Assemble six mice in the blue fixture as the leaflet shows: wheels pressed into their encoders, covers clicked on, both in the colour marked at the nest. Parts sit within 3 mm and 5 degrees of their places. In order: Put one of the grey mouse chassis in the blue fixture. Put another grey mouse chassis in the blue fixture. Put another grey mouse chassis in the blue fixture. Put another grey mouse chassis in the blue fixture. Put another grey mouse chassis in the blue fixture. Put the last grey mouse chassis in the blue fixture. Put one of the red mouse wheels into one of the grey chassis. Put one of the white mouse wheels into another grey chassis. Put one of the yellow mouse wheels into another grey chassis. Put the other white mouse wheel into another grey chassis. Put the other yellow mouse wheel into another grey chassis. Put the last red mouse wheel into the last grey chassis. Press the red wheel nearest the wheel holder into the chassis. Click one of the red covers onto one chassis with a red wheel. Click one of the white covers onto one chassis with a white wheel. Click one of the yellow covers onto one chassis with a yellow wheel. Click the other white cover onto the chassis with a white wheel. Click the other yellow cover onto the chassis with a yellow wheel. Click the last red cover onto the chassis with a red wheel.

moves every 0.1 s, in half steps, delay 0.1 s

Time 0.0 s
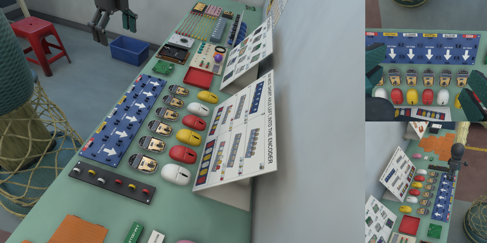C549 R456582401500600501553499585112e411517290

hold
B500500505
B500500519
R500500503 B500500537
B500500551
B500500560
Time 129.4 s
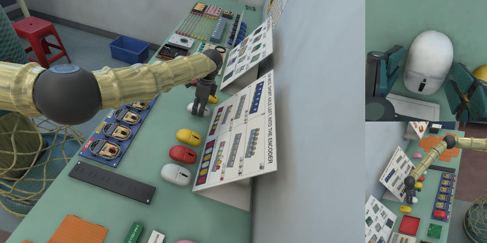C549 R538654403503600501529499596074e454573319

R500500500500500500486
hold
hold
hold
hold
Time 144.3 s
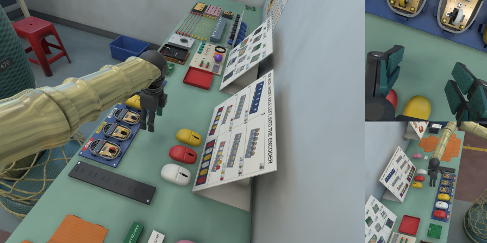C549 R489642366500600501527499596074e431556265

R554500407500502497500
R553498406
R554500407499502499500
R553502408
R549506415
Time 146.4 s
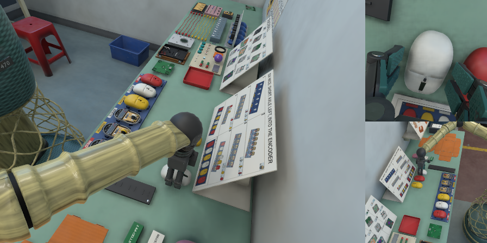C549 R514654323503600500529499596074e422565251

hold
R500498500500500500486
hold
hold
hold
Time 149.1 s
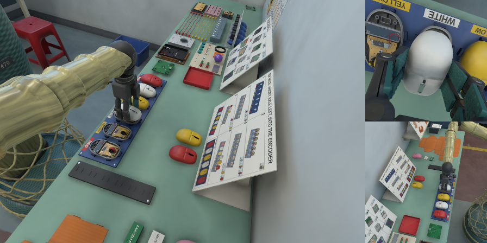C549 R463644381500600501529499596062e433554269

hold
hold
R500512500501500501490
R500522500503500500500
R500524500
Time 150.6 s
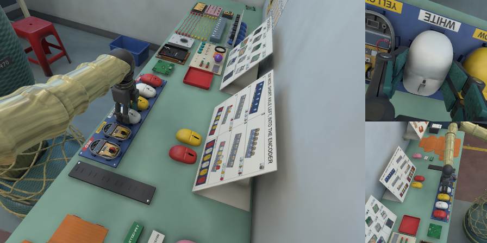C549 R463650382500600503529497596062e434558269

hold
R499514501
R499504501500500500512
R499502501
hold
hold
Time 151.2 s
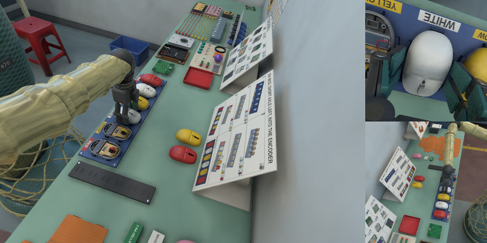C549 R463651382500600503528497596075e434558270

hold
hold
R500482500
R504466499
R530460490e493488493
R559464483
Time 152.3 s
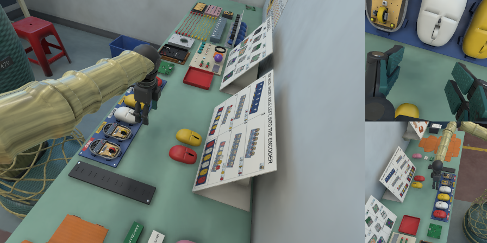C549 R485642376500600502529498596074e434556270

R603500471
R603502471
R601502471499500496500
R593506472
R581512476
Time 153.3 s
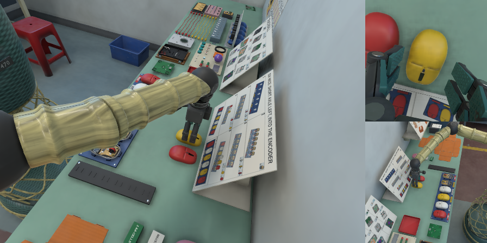C549 R527647363501600501528499596074e442565281

R499500501499500499500
hold
R500508500
R497522500
R497532500500502500500
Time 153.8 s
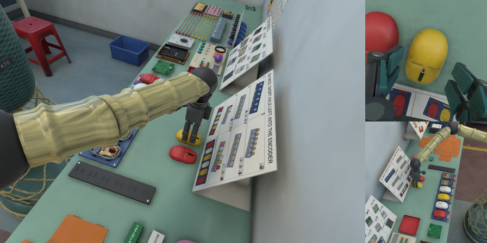C549 R527647363502600500528499596074e442565281

R499530501
R501522501
R500514500
R500506500
hold
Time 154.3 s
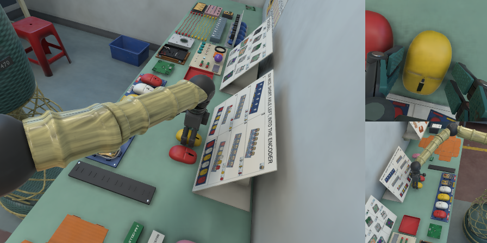C549 R526654363502600500528499596074e442568282

R499500501500500500486
hold
R500500500
hold
hold
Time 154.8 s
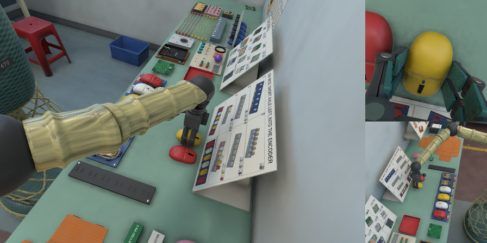C549 R526654363502600500528499596062e442568282

hold
R500488500
R499474501
R487458501
R472452500
R442458498
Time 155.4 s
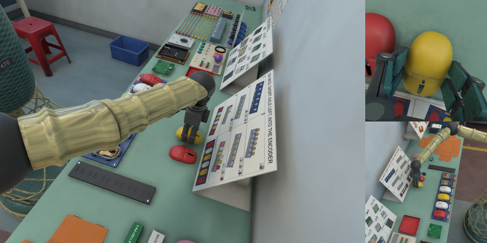C549 R525649363502600500528499596062e442565281

R417472498
R402486498
R400496498500498503500e469490452
R400500498501498504500
R397502498501500504500
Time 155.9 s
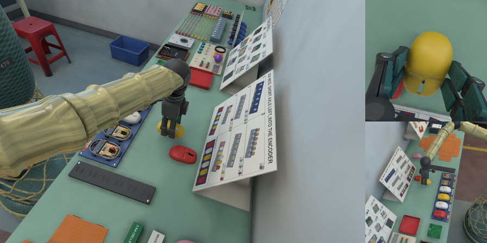C549 R504643363503600500528499596062e434558269

R397500498
R398500499
R401500499501500504500e472494466
R401502499e473500467
R408504498e478500474
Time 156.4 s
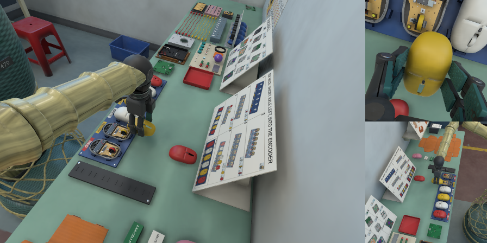C549 R477643362502600501528499596062e425555258

R421504500e480498477
R438506500
R456508498
R477506500500500503500
hold
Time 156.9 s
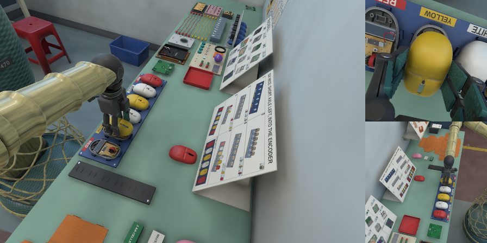C549 R458644362501600501528498596062e420555252

hold
hold
R499512501497500503490
R500524503493500504500
R500524503
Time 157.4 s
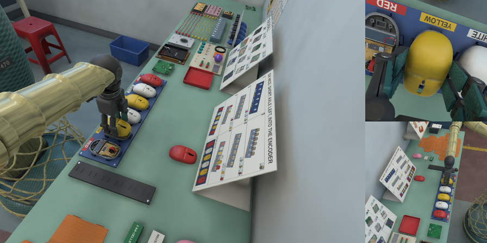C549 R456645362499600501528500596062e421555252

R500518503
R497514500
R500510500
R501508501
R501510504
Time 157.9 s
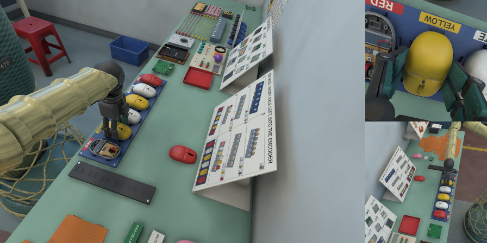C549 R457650362498600498528502596062e423557254

R500518503
R500526503
R500528503
hold
hold
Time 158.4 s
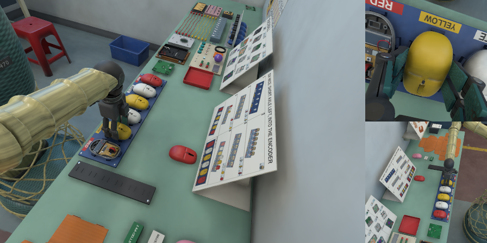C549 R457650362498600498528502596062e423557255

R500514503
R501504501500500500512
R501502501
Re500508497
hold
hold
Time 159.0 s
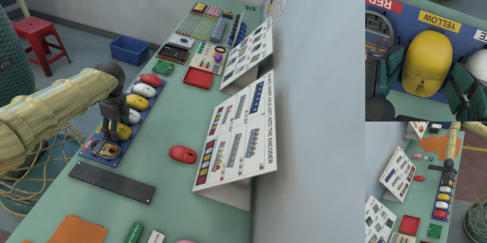C549 R457651362498600498528502596074e423557255

hold
R499500501
hold
hold
R500482500
R504464499
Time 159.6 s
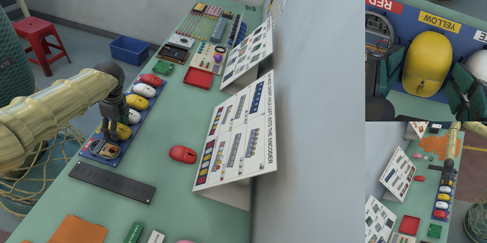C549 R457650362498600498528502596074e423557254

R530458490
R559466483500498500500
R586478476501498499500e501500501
R596492472501498499500e506512503
R602498469500496497500e510514507
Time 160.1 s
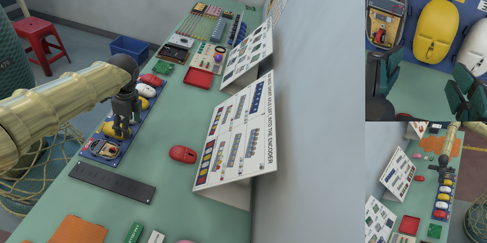C549 R471642358499600499527501596074e422554254

R603500468500496497500
R605500469500498497500
R603502471501498496500
R603502471501496496500
R602502469
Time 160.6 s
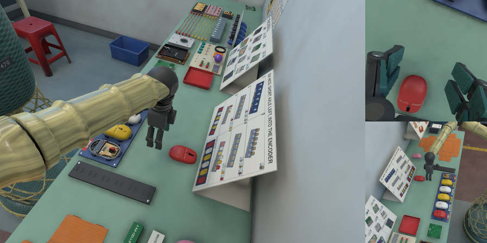C549 R499642350500600500524500597074e426557258

R595506474499498496500
R582512478500498494500
R558522485
R534528489
R516520496
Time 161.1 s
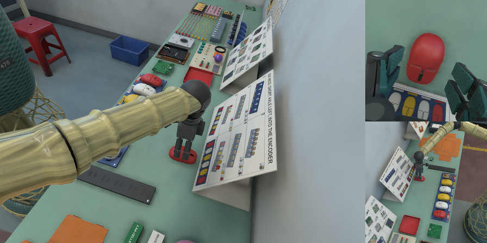C549 R520645343502600501522499598074e432561265

hold
hold
hold
R499516499e501514499
R497530500500502500500e503520500
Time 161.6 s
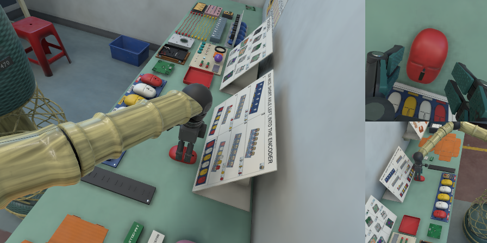C549 R521647343503600500522499598074e432563265

R497534500e503520500
R499524501
R499518501
R500512500
R500506500
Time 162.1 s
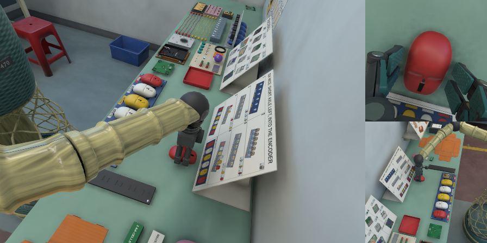C549 R520654343502600500523499597074e433567265

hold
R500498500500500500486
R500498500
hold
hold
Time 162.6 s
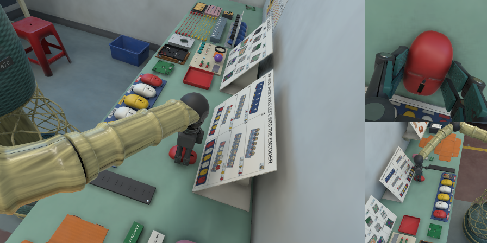C549 R520654343502600501523499597062e433567265

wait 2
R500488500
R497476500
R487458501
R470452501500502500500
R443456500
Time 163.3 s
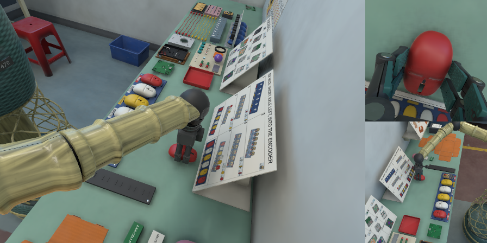C549 R519650343503600501523499597062e432564264

R417472498500502503500
R402486498
R400496498500502503500e458490452
R400500498e458498452
R400500498500502503500
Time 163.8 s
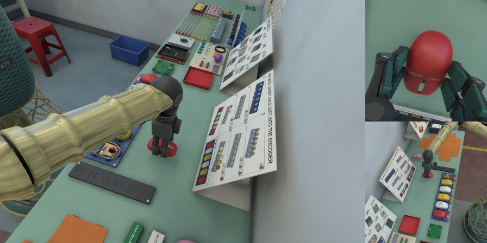C549 R498643343502600500525499597062e422558253

R398500499
R398500499501502504500
R400500498501504504500
R401500497
R408502498500502503500e465502470
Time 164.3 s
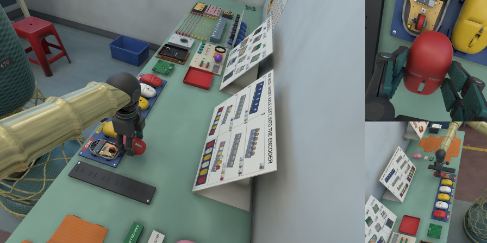C549 R471643342501600501527499596062e411556242

R419504501e472504477
R438508500e477506480
R456508501500502503500
R476506501
hold
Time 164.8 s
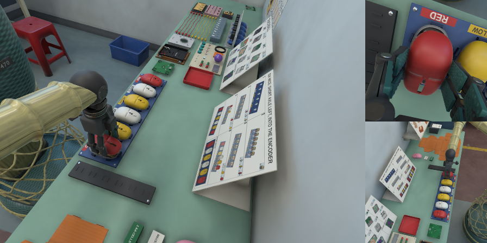C549 R452644342501600501528499596062e404556236

hold
hold
R500512500500498500490
R501524501500498497500
R501524501
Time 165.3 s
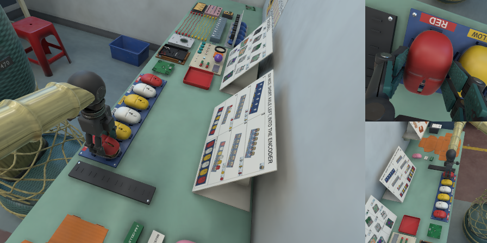C549 R451645342500600501528499596063e404557236

R501518501
R500512500499500499500
R499510501
R500508503
R500510503
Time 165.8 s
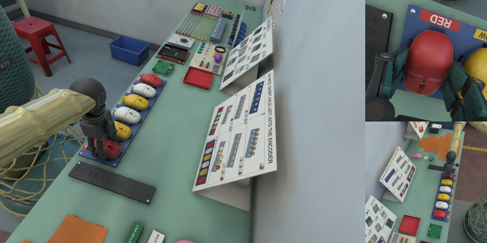C549 R451650342502600500528499596062e405559236

R500520503
R499528501
hold
hold
R499516501
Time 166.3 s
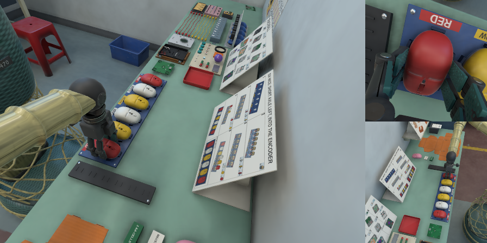C549 R451650342502600500528499596062e405559236

R499506501500500500512
R499504501
hold
R500498500
hold
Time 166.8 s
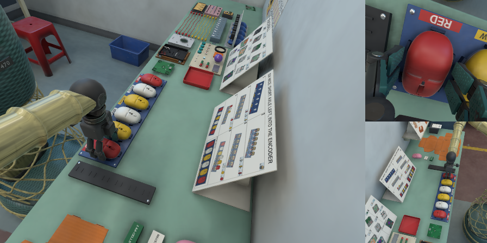C549 R451651342502600500528499596074e405559236

hold
hold
R500484500
R500466500e493488499
R503444500e489476497
R507432499e487468499
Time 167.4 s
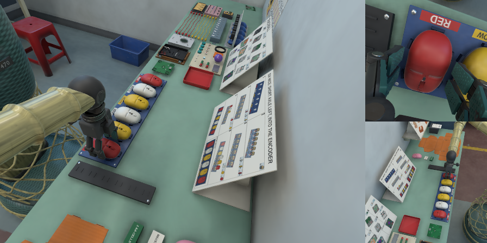C549 R451647342502600500528499596074e404557236

R521426496e489466500
R534434492
R542458489
R540482489
R524494493
